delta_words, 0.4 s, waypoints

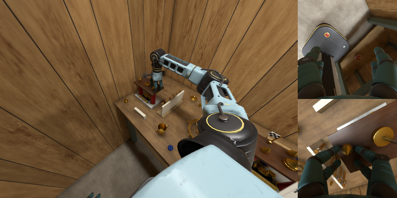R 50 440 552, 0 100 -1, -30 1 95, 31, tips 19 -23 131, 19 24 131, -19 23 131, -19 -23 131. L -253 664 -57, 21 92 33, 4 -34 94, 112, tips 19 66 131, 19 -66 131, -19 -66 131, -19 66 131. Base. Head -42 45. Camera 1373, 0 71 71, 100 0 0

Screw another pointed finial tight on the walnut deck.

R left 1 up 1 ccw 4 close 1t500500500m500500500r500500500 L right 1 B500500500
